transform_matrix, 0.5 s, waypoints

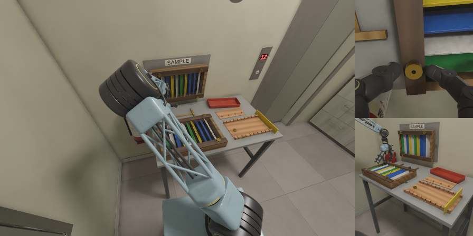R 717 186 89, 0 0 -100, -100 2 0, 36, tips 0 -31 176, 30 125 157, 0 29 178, -30 125 157. Base. Camera 21 192 796, 71 -10 -70, -15 -99 0
matrix: -0.025 -1.000 0.005 0.717 -1.000 0.025 0.001 0.186 -0.002 -0.005 -1.000 0.089; gripper: 0.036; thumb: 0.000 -0.031 0.176; index: 0.030 0.125 0.157; middle: 0.000 0.029 0.178; ring: -0.030 0.125 0.157
base: 0.000 0.000 0.000

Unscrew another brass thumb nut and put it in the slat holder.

matrix: -0.025 -1.000 0.006 0.717 -1.000 0.025 0.002 0.186 -0.002 -0.006 -1.000 0.089; gripper: 0.024; thumb: 0.000 -0.024 0.176; index: 0.030 0.124 0.157; middle: 0.000 0.022 0.178; ring: -0.030 0.124 0.157
